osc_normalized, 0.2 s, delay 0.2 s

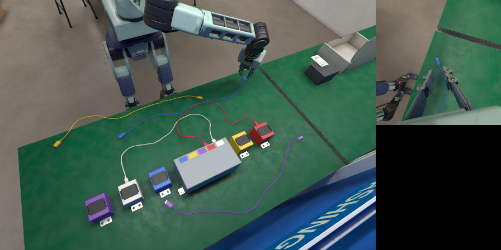R 447 405 77, -20 29 -94, 83 56 0, 27. Base. Camera 941 -195 764, -44 26 -86, 44 90 5

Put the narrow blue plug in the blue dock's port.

[-0.006, 0.009, -0.002, 0.000, 0.000, 0.000, 0.60, 0.000, 0.000, 0.000]
